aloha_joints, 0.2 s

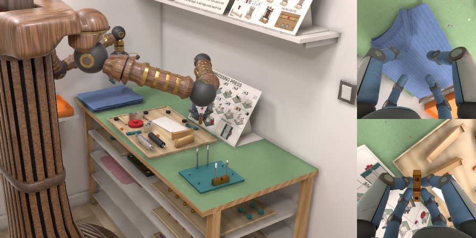R joints 43 71 -90 98 71 -92 -38, 701 -185 124, 1 0 -100, -4 100 0, 23, tips 0 -22 178, 22 2 177, 2 21 178, -20 -2 178. L joints 62 48 -58 94 45 -116 98, 665 508 135, 0 0 -100, 0 -100 0, 70, tips 0 45 179, 45 0 179, 0 -45 179, -45 0 179. Torso joints 372. Base. Camera -705 -1751 1030, 57 71 -40, 78 -62 1
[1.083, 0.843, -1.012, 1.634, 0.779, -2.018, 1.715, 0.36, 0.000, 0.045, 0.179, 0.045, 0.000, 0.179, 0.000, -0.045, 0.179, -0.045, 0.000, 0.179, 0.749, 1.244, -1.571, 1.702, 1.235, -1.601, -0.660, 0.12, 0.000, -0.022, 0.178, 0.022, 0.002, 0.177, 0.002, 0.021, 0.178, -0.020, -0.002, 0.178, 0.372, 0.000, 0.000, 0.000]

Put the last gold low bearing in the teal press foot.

[1.083, 0.843, -1.013, 1.634, 0.778, -2.018, 1.715, 0.36, 0.000, 0.045, 0.179, 0.045, 0.000, 0.179, 0.000, -0.045, 0.179, -0.045, 0.000, 0.179, 0.876, 1.235, -1.561, 1.828, 1.245, -1.655, -0.494, 0.04, 0.000, -0.013, 0.173, 0.009, -0.003, 0.171, -0.002, 0.007, 0.171, -0.007, 0.003, 0.171, 0.372, 0.000, 0.000, 0.000]
